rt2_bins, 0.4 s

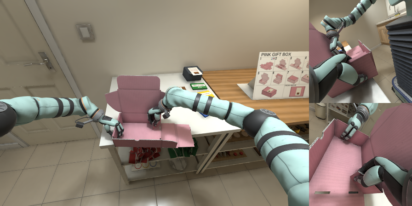R 514 -71 902, -24 1 -97, 62 77 -14, 0, tips 14 34 103, 17 44 103, 4 43 103. L 473 112 889, -42 -18 -89, 4 98 -21, 3, tips 13 -30 104, 17 -45 104, 3 -47 104. Base. Head -8 38. Camera 126 -12 1412, 72 -11 -68, -14 -99 1

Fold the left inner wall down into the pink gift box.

0 134 128 128 128 128 128 255 128 128 128 128 128 128 128 128 128 109 117 128 129 129 158 255 128 128 128 128 128 128 128 128 128 128 128 128 128 128
